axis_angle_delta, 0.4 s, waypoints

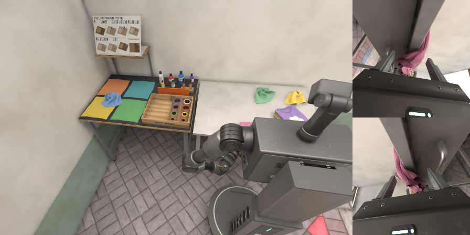R 362 -65 768, 82 57 0, 0 0 -100, 83. L 363 84 767, 82 -57 0, 0 0 100, 83. Base. Camera -407 391 1855, 65 16 -74, 18 -98 -6

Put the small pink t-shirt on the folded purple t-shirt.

right position: 0.7 0.6 0.1; rotation: -0.36 0.88 0.30 0.1
left position: 0.6 -0.6 0.0; rotation: 0.63 0.70 -0.34 0.1
base: 0.0 0.0 0.0
